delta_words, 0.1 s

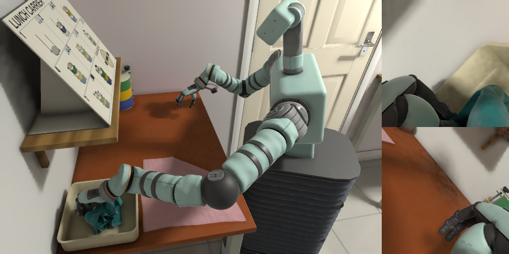R -20 687 1101, -18 98 -3, -95 -18 -25, 38, tips 12 14 104, 18 65 105, 3 65 105. L -324 716 521, -33 94 -6, 92 33 19, 0, tips 12 -29 106, 18 -39 105, 4 -39 105. Base. Camera 753, 1 59 80, 100 -1 0

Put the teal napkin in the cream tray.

R right 0 tipaway 0 close 1t500500500i500500500m500500500 L left 7 down 7 near 1 tipaway 0t501490497i500505497m500502499 B500500500
